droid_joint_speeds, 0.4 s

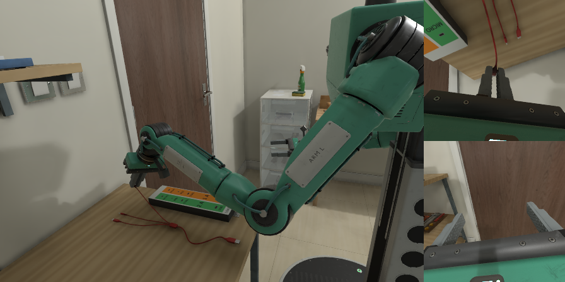R joints -44 -4 22 113 -53 31 -126, 330 -349 22, 99 9 -7, 9 -99 11, 110. L joints 34 14 -22 86 18 -80 -20, 744 209 109, 54 -7 -84, 56 77 30, 9. Torso joints 716. Base. Camera 276 839 517, 28 -89 -35, -96 -27 -6

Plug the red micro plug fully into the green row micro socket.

[0.00, 0.00, 0.00, 0.00, 0.00, 0.00, 0.00, 0.00, -0.04, 0.40, -0.52, 0.34, 0.07, 0.38, -1.09, 1.00, 0.000, 0.000, 0.000, 0.000]
